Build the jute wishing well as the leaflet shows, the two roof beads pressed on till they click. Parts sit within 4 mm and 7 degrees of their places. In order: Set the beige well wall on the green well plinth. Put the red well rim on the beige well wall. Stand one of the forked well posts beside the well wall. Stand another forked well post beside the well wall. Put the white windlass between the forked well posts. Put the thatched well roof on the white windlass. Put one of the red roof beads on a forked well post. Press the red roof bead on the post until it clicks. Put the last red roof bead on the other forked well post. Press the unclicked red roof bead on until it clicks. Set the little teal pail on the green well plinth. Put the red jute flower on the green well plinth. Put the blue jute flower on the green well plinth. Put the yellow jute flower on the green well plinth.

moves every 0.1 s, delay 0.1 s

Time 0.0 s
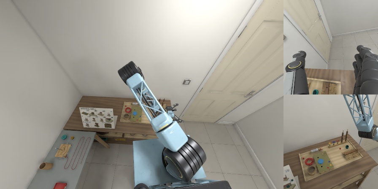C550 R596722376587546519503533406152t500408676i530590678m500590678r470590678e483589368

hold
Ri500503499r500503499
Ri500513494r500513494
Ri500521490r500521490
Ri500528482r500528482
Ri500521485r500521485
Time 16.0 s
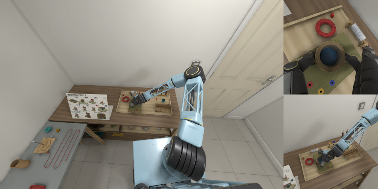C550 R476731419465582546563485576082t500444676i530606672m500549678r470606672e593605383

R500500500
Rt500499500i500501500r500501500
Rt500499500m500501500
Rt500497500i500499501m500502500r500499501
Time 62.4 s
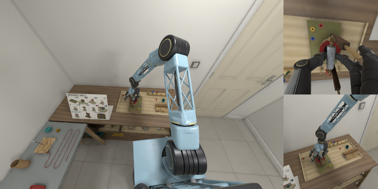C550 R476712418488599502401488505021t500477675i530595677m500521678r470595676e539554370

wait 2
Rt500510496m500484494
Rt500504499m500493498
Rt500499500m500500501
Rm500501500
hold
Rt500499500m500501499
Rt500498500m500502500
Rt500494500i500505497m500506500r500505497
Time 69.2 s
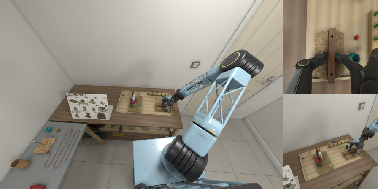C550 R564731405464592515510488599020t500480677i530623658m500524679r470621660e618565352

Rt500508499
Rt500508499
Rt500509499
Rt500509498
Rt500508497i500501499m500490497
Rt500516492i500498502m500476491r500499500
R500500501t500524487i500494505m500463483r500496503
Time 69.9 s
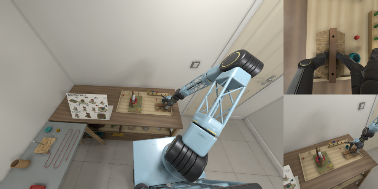C550 R564731405464592514510488599019t500483677i530623659m500525679r470621660e617564352

R500491501t500527486i500491507m500460480r500493506
R498481501501501500500t500525488i500490507r500494505
R489474499501505500500t500522490i500493505m500464484r500495503
R479472497500509500500t500516493i500496503m500473489r500494504
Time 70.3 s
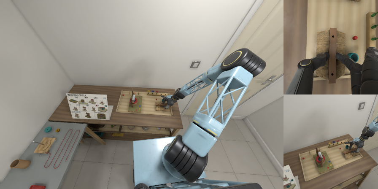C550 R564726405464592515511488599015t500486676i530609669m500524679r470613667e615559349

R470472497500514500500
R465473496500518500500t500518492m500469487
R464476494500520500500t500521490m500466484
R466478495500520500500t500523489m500463482
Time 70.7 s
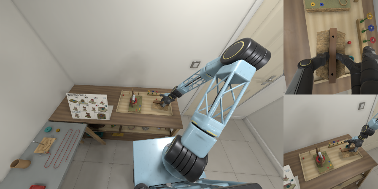C550 R550714404469592524535488593015t500485676i530607671m500524679r470604673e603547348

R468480496500520500500t500524488m500461481
R469480496500519500500
R469481495500519500500
R469481496500520500500
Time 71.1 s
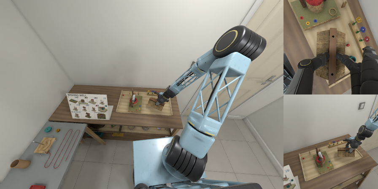C550 R537706402477592532560488579015t500485676i530607671m500524679r470604673e587537347

R470482496500520500500
R471482496500519500500
R471482495500519500500
R470481496500520500500e455483489
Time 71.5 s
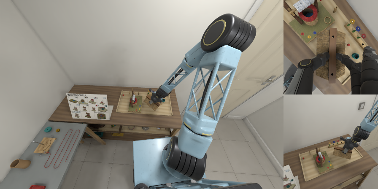C550 R527699400485592536578488562015t500485676i530607671m500524679r470604673e568529344

R471481496500520500500e460485488
R472482496500519500500
R472482496500518500500
R471481496500518499500
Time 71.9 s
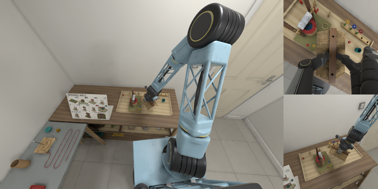C550 R515692399496592539592488537015t500485676i530607671m500524679r470604673e551523338

R471480497500518499500
R470479497500518500500
R468478496500518500500
R465476496500518500500
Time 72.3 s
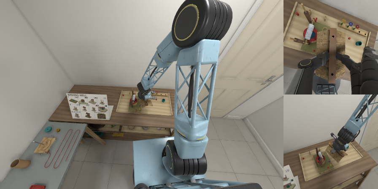C550 R503684397506592539599488512015t500485676i530607671m500524679r470604673e538519331

R468479496499515500500
R476485498499510500500
R486491499500506500500
R493495500
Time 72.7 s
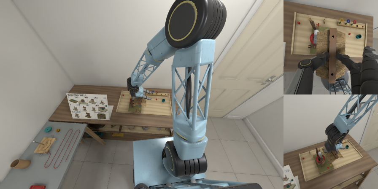C550 R492676396514592537599488493015t500485676i530607671m500524679r470604673e534518329

R496497500500501500500
hold
R500500500
hold
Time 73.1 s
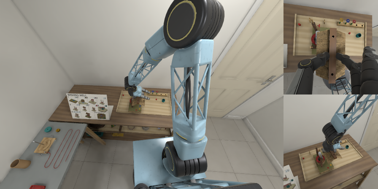C550 R490675396514592537599488491015t500485676i530607671m500524679r470604673e534518329

hold
hold
R494499507
R487499514500501501500
R480500524
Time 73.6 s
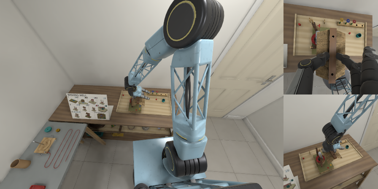C550 R489675398514592537599488491015t500485676i530607671m500524679r470604673e533519332

R475500530
R472501534
R472503534499500501500
R476509529
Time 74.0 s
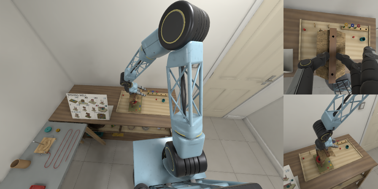C550 R478675410514592536599489491015t500485676i530607671m500524679r470604673e531526342

R482514522
R488516514
R492514508
R498508504
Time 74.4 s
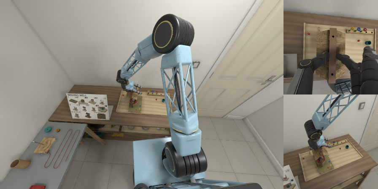C550 R471681418514593535599489491015t500485676i530607671m500524679r470604673e527533349

R500502501
hold
hold
R500500500
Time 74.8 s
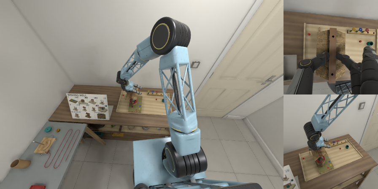C550 R471682419513592536599489491015t500485676i530607671m500524679r470604673e527534350

R499501500500499499500
R499502499
R499504499
R500505499
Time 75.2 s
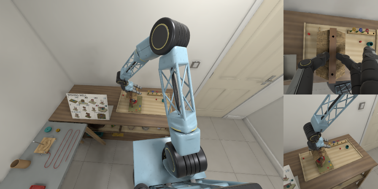C550 R471683418514592536599488491015t500485676i530607671m500524679r470604673e526534350

R500506500
R500506500
R500505500
R500505499
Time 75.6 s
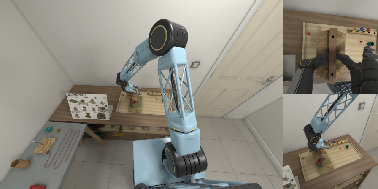C550 R470686418514592536599488491015t500485676i530607671m500524679r470604673e525536351

R500505499
R500506500
R501506501
R501506500
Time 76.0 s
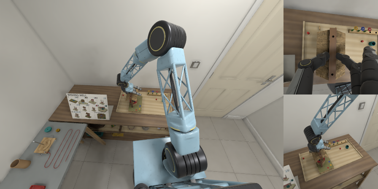C550 R470688418514592536599489491015t500485676i530607671m500524679r470604673e524537353

R501506500
R500506500
R500505500
R500505500
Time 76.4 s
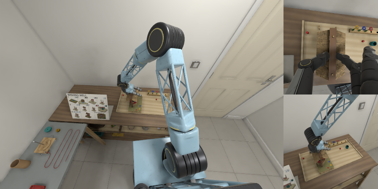C550 R470691418514592536599488491015t500485676i530607671m500524679r470604673e523538354

R500505499
R500506500t500523489m500461480
R500506500
R500504500
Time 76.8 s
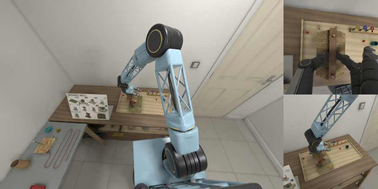C550 R470693419514592536599489491015t500485676i530607671m500524678r470604673e522540355

R500500500
R501500500
hold
hold
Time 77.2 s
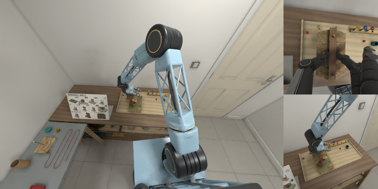C550 R471693419514592536599489491015t500485676i530607671m500524678r470604673e522540355

R500500500
hold
Rt500519492m500468486r500503498
R500501499t500507497m500487496r500501499
Rt500499500m500500501r500501500
Rm500501500
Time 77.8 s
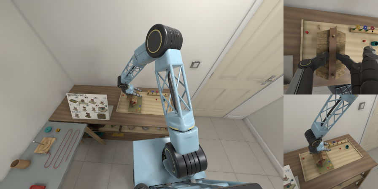C550 R470693418514592536599489491017t500485676i530607671m500525679r470602674e522540355

R500500500t500499500r500502499
Rt500499500m500500499
R500498500t500497499i500501499m500501499r500501500
R500493499t500491499i500506496m500505499r500506496
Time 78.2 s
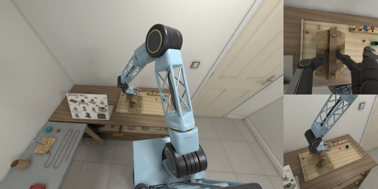C550 R470693418514592536599489491021t500483676i530607671m500527679r470605672e522540355

R499486498t500484499i500507495m500509499r500509494
R495478500i500514489r500516489
R490472504t500490500m500504500r500512491
R489476508i500507494r500507495
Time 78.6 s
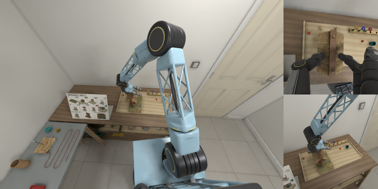C550 R468685419514592536599489492043t500469675i530614666m500535678r470615665e524536352

R490484510i500505496m500498500r500505496
R495492507i500506495m500497500r500505496
R498497503m500497500r500506494
Rm500497500r500505495
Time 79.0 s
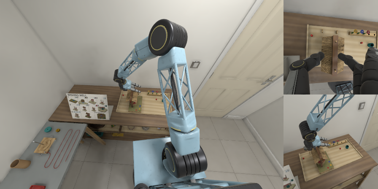C550 R466680421514592536599488491042t500467676i530617664m500532678r470621661e525536351

Ri500505496r500504496
Ri500505496
Rt500493503m500507502
Rt500474506i500504497m500525505
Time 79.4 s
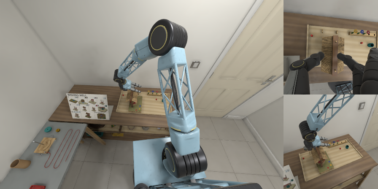C550 R466680421514592536599488491042t500466676i530621660m500532678r470620661e525536351

Rt500456504i500503497m500546503
Rt500451500i500503497m500549499
Rt500463496i500504497m500538495r500505496
Ri500505496
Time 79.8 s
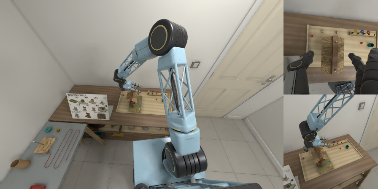C550 R466680421514592536599488491139t500420680i530622660m500582681r470621660e525536351

Rt500486495i500503497
hold
Rt500496498m500499500
R499501504500498500500t500503499m500495500
